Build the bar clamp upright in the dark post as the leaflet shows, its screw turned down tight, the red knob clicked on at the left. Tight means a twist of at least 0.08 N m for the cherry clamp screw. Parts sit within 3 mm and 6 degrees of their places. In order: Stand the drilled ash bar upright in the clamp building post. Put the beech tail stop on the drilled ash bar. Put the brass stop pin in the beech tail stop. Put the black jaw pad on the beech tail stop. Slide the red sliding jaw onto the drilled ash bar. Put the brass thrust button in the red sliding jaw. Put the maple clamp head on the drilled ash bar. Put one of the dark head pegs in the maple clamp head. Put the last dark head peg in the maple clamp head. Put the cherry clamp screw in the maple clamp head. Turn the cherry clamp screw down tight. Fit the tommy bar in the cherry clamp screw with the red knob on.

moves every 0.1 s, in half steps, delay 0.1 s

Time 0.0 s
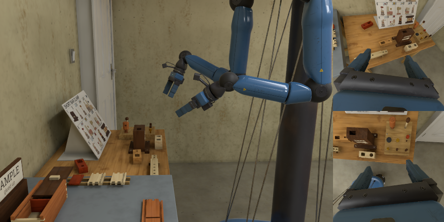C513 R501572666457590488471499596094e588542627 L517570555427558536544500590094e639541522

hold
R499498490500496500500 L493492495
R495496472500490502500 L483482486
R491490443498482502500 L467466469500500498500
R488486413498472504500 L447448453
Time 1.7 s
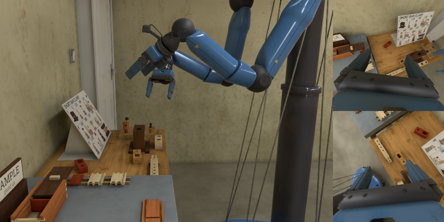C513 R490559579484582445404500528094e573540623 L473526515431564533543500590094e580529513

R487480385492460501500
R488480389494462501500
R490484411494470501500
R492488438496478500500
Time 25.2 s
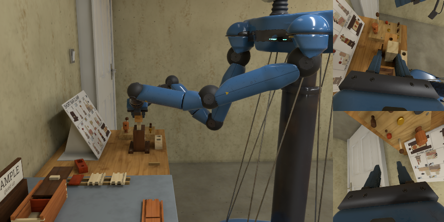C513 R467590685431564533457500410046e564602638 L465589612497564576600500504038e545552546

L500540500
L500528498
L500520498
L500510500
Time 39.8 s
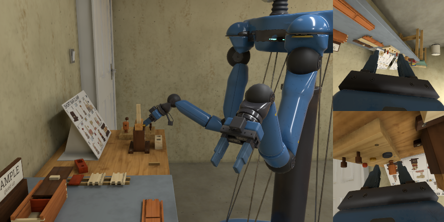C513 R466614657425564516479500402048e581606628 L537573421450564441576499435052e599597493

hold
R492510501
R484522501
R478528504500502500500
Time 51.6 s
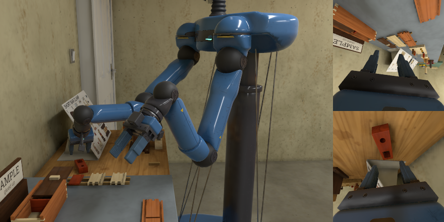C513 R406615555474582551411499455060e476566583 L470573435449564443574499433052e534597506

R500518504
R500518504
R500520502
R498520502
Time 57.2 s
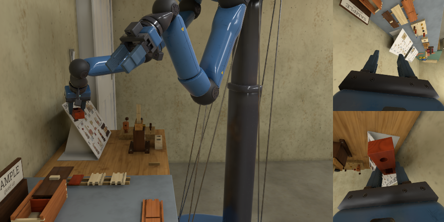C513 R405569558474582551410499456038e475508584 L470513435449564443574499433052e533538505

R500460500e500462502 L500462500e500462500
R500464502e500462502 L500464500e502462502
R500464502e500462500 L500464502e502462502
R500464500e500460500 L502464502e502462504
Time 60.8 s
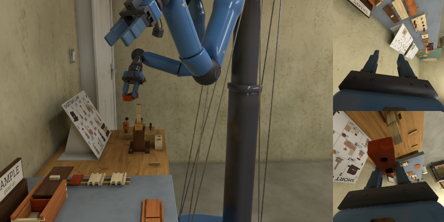C513 R457564604487581443598501478038e543531639 L471498435449564443574499433052e534522506

R545524534502458498500
R526522520502476498500
R511514509502488498500
R504506504
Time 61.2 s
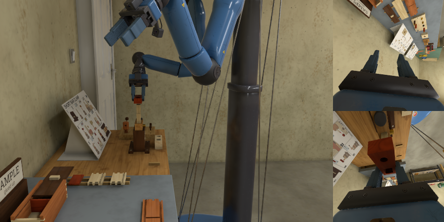C513 R466569610503582442600500505038e543531637 L470498435449564443574499433052e534522506

hold
hold
R500502502
R498506502
R498508502498500498500
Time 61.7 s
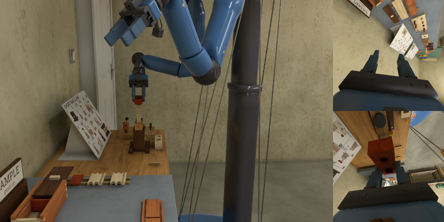C513 R466569610503582442600499505038e543531637 L471498435449564443574499433052e534522506

R498508502
R500510502
R500510500
R500510500
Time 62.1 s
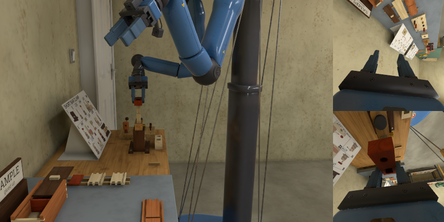C513 R465571610504581442600499505038e542531637 L470498435449564443574499433052e534522506

R500510500
R500510500
R502510500
R502510500
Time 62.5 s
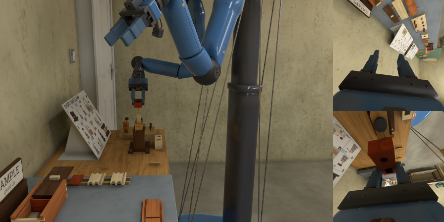C513 R465574610504581442600499505038e543531637 L471498435449564443574499433052e534522506

R500510500
R500510500
R500508502
R500508502
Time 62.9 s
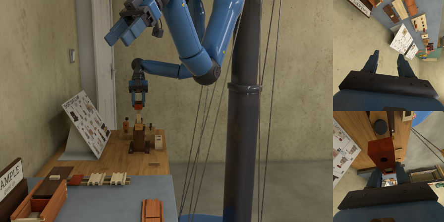C513 R466576610504581442600499505038e543531637 L470498435449564443574499433052e534522506

R500510500
R500510500
R500510500
R500510500
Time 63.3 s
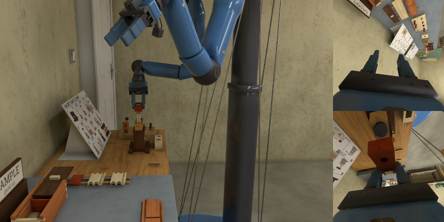C513 R466578610504581442600499505038e543531637 L470498435449564443574499433052e534522506

R500510500
R500510500
R500510500
R500508500
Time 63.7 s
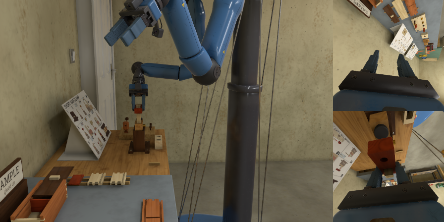C513 R465581610504581442600499505038e543531637 L470498435449564443574499433052e534522506

R500508500
R502508500
hold
hold
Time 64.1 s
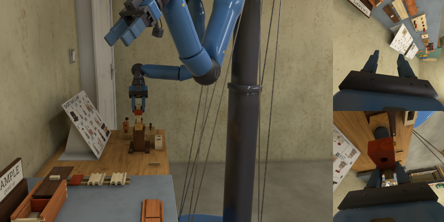C513 R465583610504581442600499505038e543531637 L470498435449564443574499433052e534522506

R500500502
hold
R500504500
R500518500
R500530500
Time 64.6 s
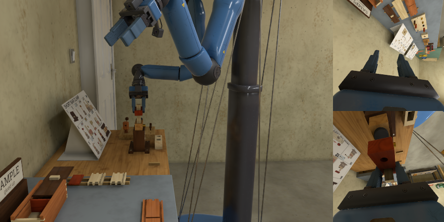C513 R466584610504581442600499505038e543531637 L471498435449564443574499433052e534522506

R500534500
R500528500
R502518500
R502510500
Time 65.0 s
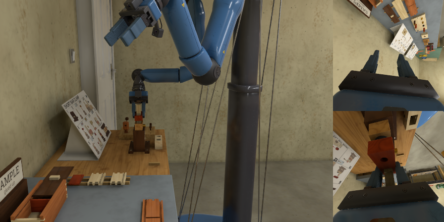C513 R466590610504581441600499505038e542531637 L470498435449564443574499433052e534522506

hold
hold
R500502500500502500500
hold
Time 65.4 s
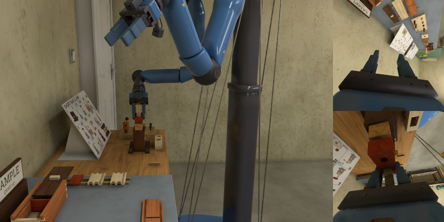C513 R466591610504581442600499505038e542531637 L471498435449564443574499433052e534522506

hold
R500500500500500500500
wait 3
R500500500500500500514
R500500502
hold
R500498500
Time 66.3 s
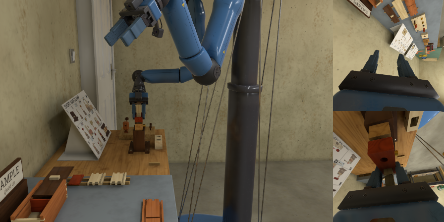C513 R466591610503582443600499504043e542531637 L471498435449564443574499433052e534522506

R500488502
R500474504
R500450502
R498428498
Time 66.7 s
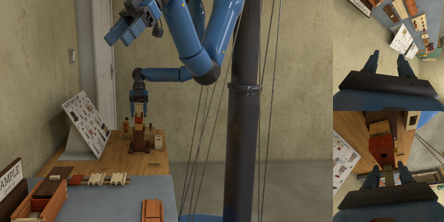C513 R466585611503582442600499504052e543531637 L470498435449564443574499433052e534522506

R493408487498504498500
R483398471494512499500
R463404453490528501500
R442420441486542501500
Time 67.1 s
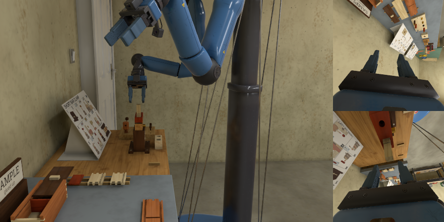C513 R461565605496580440600499493052e542531638 L471498435449564443574499433052e534522506

R421450433482550504500
R403476429480554506484
R393500432483552508500
R392516436485546507500
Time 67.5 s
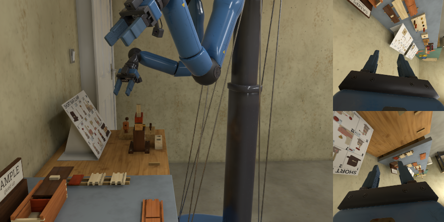C513 R441558590470572437590500456052e537531640 L471498435449564443574499433052e534522506

R396524443487540507500
R405528451491534507500
R428524465495524507500
R456516478496514504500
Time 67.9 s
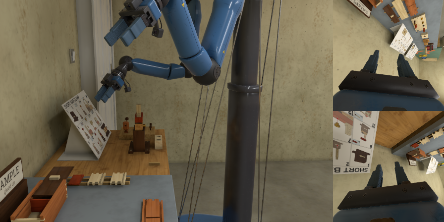C513 R421564579452565442576499436036e526532638 L470498435449564443574499433052e534522506

R479508490498508502500
hold
hold
hold
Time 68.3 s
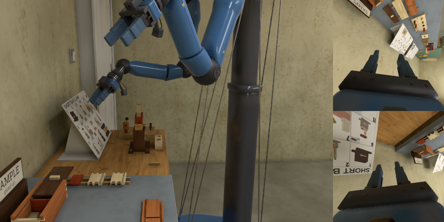C513 R419565578449564443574499433036e524532637 L471498435449564443574499433052e534522506

hold
B497497498
B491492493
B483486489
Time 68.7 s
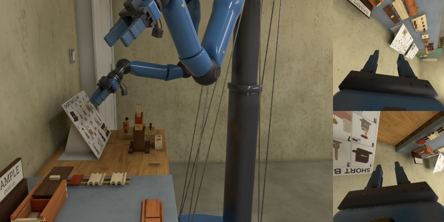C513 R419565580449565444573499432036e526532640 L469499437448565444574500432052e535522508

B477481485
B472476481
B467472477
B463469475
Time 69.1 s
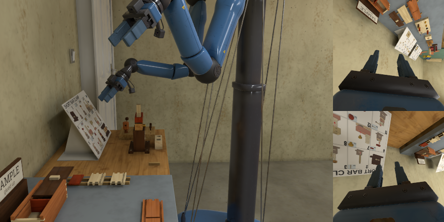C513 R428565603445565447570499428036e537532655 L470498457445564446570499428052e538522523

B461468473
B459467472
B458466471
B459466472
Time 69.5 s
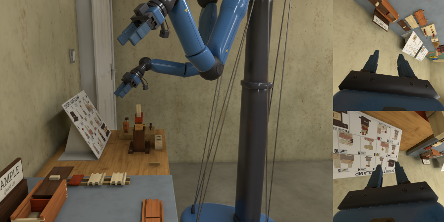C513 R442565634441565451563499422036e555532677 L471498485441564451563499422052e545522545

B461467473
B463469475
B467473477
B472477481
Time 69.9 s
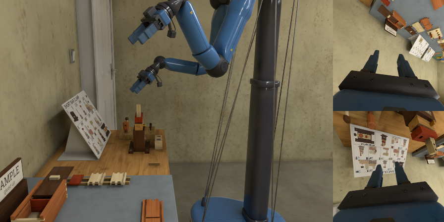C513 R458565662437564456557499418036e574532695 L475498511437564456557499418052e553522565

B478482485
B485487489
B491492493
hold
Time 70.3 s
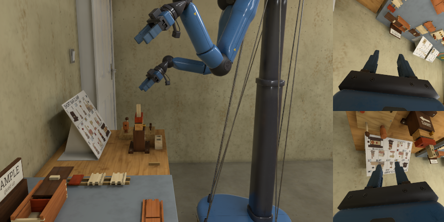C513 R466565673436564458554499416036e582532703 L478498522435564458554499416052e558522573

hold
hold
hold
hold
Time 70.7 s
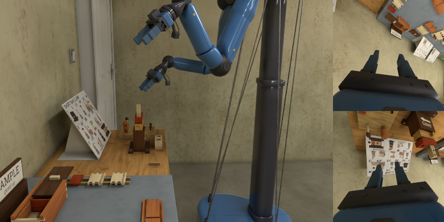C513 R465565673436565459554499416036e582532703 L477499521436564458554499416052e558522573

hold
hold
hold
hold
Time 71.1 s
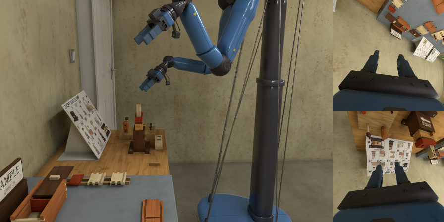C513 R465565673436564458554499416036e582532703 L477498522436564458554499416052e558522573

hold
R500504500 L500504500
R502514500e500514500 L502512500e500514500
R502526500e500530500 L502526502e498528498
